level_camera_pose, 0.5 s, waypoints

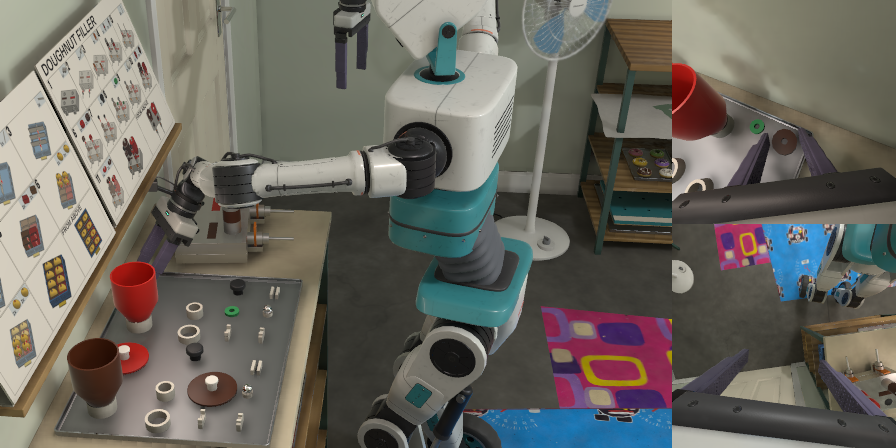R 44 830 2086, 0 100 0, -37 0 -93, 128. L -409 1096 1585, -50 82 -27, -47 0 88, 53. Base. Camera 1128, 0 52 85, 100 -1 0
R511708772500600500463500407128 L398774646450582473453500588053 B500500500

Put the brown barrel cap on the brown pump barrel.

L398776646450582473452500588013
